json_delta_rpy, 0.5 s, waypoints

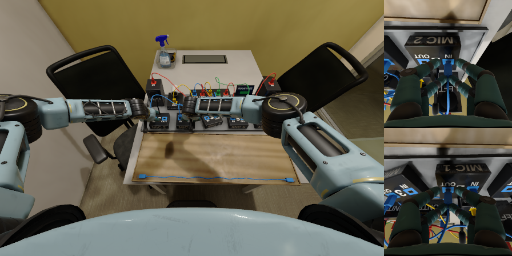R 581 7 86, 45 1 -89, 0 100 1, 26, tips 19 -21 131, 19 21 131, -19 9 129, -19 -9 129. L 578 221 86, 49 1 -87, 0 100 1, 26, tips 19 21 131, 19 -21 131, -19 -9 130, -19 9 130. Base. Head 0 57. Camera 122 1 688, 54 0 -84, 0 -100 0

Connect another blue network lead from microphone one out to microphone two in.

{"right": {"position": {"x": -0.1, "y": -0.6, "z": -10.6}, "rotation": {"roll": -0.1, "pitch": 0.3, "yaw": -0.1}, "index": {"index_x": 0.0, "index_y": 0.0, "index_z": -0.1}, "middle": {"middle_x": 0.0, "middle_y": -14.2, "middle_z": -7.4}, "ring": {"ring_x": 0.0, "ring_y": 13.9, "ring_z": -6.8}}, "left": {"position": {"x": -0.3, "y": -0.3, "z": -10.1}, "rotation": {"roll": -0.1, "pitch": 0.2, "yaw": -0.1}, "index": {"index_x": 0.0, "index_y": 0.5, "index_z": 0.7}, "middle": {"middle_x": 0.0, "middle_y": 14.3, "middle_z": -7.5}, "ring": {"ring_x": 0.0, "ring_y": -13.3, "ring_z": -6.4}}, "base": {"forward": 0.0, "left": -0.1, "turn_left": 0.0}}
